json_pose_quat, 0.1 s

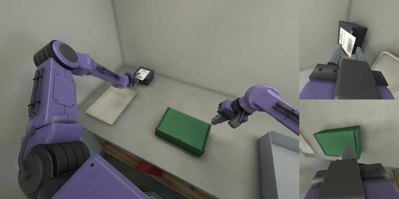R 539 -22 158, -3 34 -94, 10 -93 -34, 0. L 649 510 93, 86 12 -50, -49 -7 -87, 44. Base. Head 34 49. Camera 115 44 662, 55 37 -75, 56 -83 0
{"right": {"position": [0.539, -0.022, 0.158], "rotation": [0.173, -0.984, -0.049, 0.006], "gripper": 0.000}, "left": {"position": [0.649, 0.510, 0.093], "rotation": [0.377, -0.655, 0.567, -0.328], "gripper": 0.044}, "base": [0.000, 0.000, 0.000], "head": [0.597, 0.849]}

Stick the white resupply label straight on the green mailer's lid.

{"left": {"position": [0.664, 0.512, 0.092], "rotation": [0.377, -0.654, 0.567, -0.328]}, "head": [0.595, 0.849]}
